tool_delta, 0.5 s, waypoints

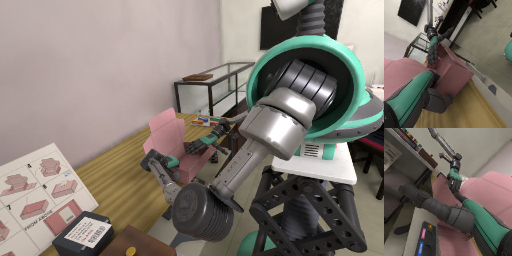R -5 560 845, -43 87 -25, -64 -49 -60, 96, tips 123 19 43, 27 145 96, 4 153 102, -17 145 98, -40 123 85. L -150 533 683, -21 94 27, -57 11 -82, 3, tips 16 -42 121, 21 -61 125, 4 -60 125, -12 -63 121, -27 -62 109. Base. Camera 563, -4 41 91, 99 10 0

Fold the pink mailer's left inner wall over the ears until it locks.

R501500499500500500499i500499501m500499500r500500500l500500500 L502499498500500500497t502475487i498521491m501512494r500504499l501502500 B500500500
